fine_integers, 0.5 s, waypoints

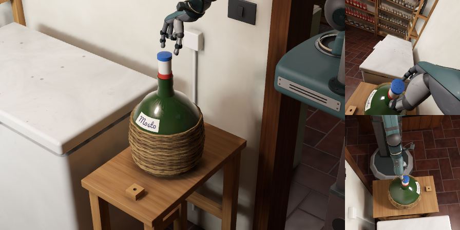R 543 163 1150, -3 34 -94, 97 -21 -11, 39, tips 15 10 125, 15 84 125, 7 43 74. Camera -584 1272 1958, 59 -58 -56, -71 -70 -2
54330,16272,115031,-22176,-17656,-2778,3875,1522,969,12470,1526,8357,12541,654,4331,7447

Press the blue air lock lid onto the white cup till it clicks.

53163,16348,114554,-20717,-20435,-254,3869,1518,981,12471,1527,8352,12544,655,4334,7376
